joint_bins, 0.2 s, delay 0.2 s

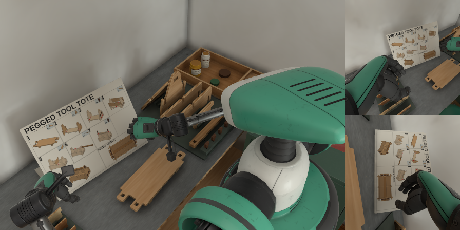R joints 45 41 -65 117 7 -68 23, 510 -98 164, 46 -35 -81, 75 64 15, 23, tips 15 28 124, 21 65 125, 4 66 125, -12 67 122, -28 68 109. L joints 21 40 13 113 75 -96 16, 437 270 317, -13 -48 -87, -97 26 1, 34, tips 15 -23 124, 21 -71 125, 4 -71 125, -12 -72 122, -27 -74 109. Torso joints 356. Base. Camera -97 543 1131, 42 -58 -70, -81 -59 0

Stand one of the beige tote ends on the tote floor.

128 132 135 119 122 123 145 61 128 128 128 128 128 128 128 128 128 128 128 128 128 128 128 128 128 128 128 128 128 128 89 128 128 128 128 128 128 128 128 128 128 128 128 128 128 128 128 128 128 128
